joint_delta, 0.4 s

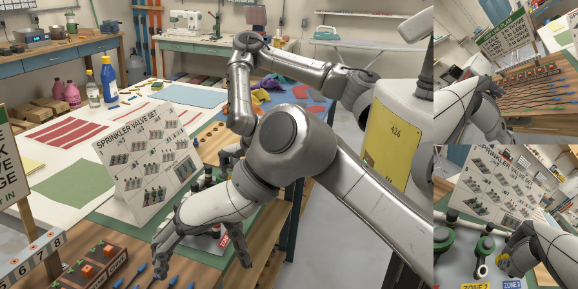R joints 93 56 -97 127 -115 96 -39, 481 -211 966, 1 -1 -100, 65 -76 1, 2, tips 16 38 134, 17 63 135, 7 49 68, -11 46 60. L joints 56 86 -32 133 75 -84 62, 560 335 1178, 0 0 -100, -100 0 0, 104, tips 9 10 133, 25 -112 135, 7 -113 135, -11 -113 131. Torso joints 736. Base. Camera 560 716 1567, -4 -89 -46, -100 4 1

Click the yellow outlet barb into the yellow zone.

R469436493474473505535499t500513496i502486495m500500500r500499501 L499501501501501501500500 B500500500
